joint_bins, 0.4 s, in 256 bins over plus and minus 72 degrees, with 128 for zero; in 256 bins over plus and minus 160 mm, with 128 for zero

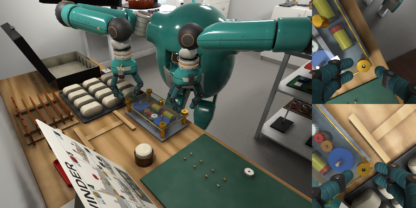R joints 123 65 -78 120 104 -87 142, 428 -113 893, -1 0 -100, 49 -87 -1, 33, tips 0 -26 145, 12 24 147, -12 24 147. L joints 128 65 -83 124 -74 84 -148, 404 106 893, -1 1 -100, -59 81 1, 33, tips 0 26 145, 12 -25 147, -12 -25 147. Torso joints 358. Base. Camera 953 273 1291, -73 -37 -57, -45 89 -1

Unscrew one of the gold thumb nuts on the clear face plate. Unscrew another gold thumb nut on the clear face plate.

127 128 125 129 125 132 161 34 128 132 128 128 125 128 128 125 128 125 128 126 129 125 125 107 33 128 124 128 128 133 128 128 132 128 129 128 128 128
